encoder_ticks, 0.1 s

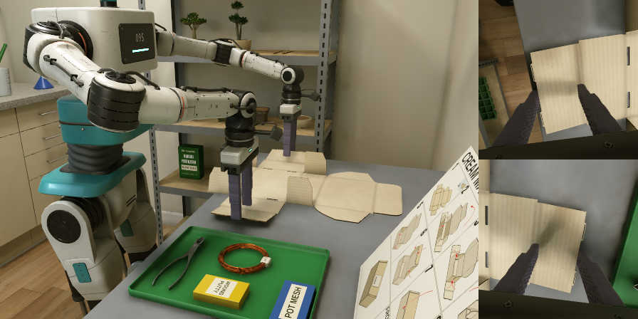R joints 73 39 -89 100 76 -80 71, 450 -153 30, 0 5 -100, -16 -99 -5, 63. L joints 76 49 -90 77 87 -77 19, 526 327 33, -1 -6 -100, -15 -99 6, 63. Torso joints 404. Base. Camera 626 -1027 454, -19 93 -32, 98 20 -1
2876,2489,1032,3184,2916,1143,2856,63,2913,2610,1027,2923,3035,1177,2261,63,404,0,0,2048

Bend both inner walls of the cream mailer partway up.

2888,2489,1056,3194,2942,1143,2855,60,2924,2615,1045,2941,3063,1160,2261,60,404,0,0,2048
